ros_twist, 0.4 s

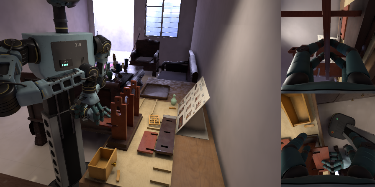R 333 -77 204, -4 -6 -100, -95 -31 6, 97, tips 19 -57 131, 19 57 131, -19 57 132, -19 -56 132. L 297 82 123, 92 40 1, 1 2 -100, 3, tips 19 8 130, 19 -11 131, -19 -11 130, -19 9 131. Base. Camera 945 -483 628, -56 73 -39, 78 62 3

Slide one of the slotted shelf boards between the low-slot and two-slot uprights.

right_twist: {linear: {x: 0.000, y: 0.000, z: 0.000}, angular: {x: 0.00, y: 0.00, z: 0.00}}
right_gripper: {position: 0.098}
right_thumb: {thumb_x: 0.000, thumb_y: 0.000, thumb_z: 0.000}
right_index: {index_x: 0.000, index_y: 0.000, index_z: 0.000}
right_middle: {middle_x: 0.000, middle_y: 0.000, middle_z: 0.000}
right_ring: {ring_x: 0.000, ring_y: 0.000, ring_z: 0.000}
left_twist: {linear: {x: 0.024, y: 0.010, z: 0.001}, angular: {x: 0.00, y: 0.00, z: 0.00}}
left_gripper: {position: 0.000}
left_thumb: {thumb_x: 0.000, thumb_y: 0.000, thumb_z: 0.000}
left_index: {index_x: 0.000, index_y: 0.000, index_z: 0.000}
left_middle: {middle_x: 0.000, middle_y: 0.000, middle_z: 0.000}
left_ring: {ring_x: 0.000, ring_y: 0.000, ring_z: 0.000}
cmd_vel: {linear: {x: 0.000, y: 0.000}, angular: {z: 0.000}}
